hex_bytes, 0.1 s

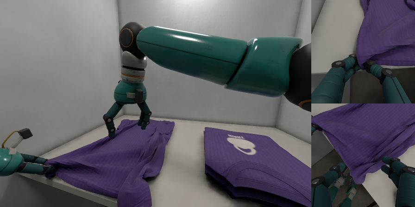R -84 129 303, -17 96 20, 76 -1 65, 81, tips 0 -50 146, 12 49 147, -12 49 147. L -345 264 294, 26 72 64, 93 -1 -37, 0, tips 0 5 146, 12 -4 148, -12 -6 147. Base. Head 5 10. Camera 292, 0 17 98, 100 0 0

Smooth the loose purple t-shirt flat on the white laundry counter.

8157DE85281E7AE75D590800800800800800800800800800800800800800800800FFF800800800800800800800800800800800800800800
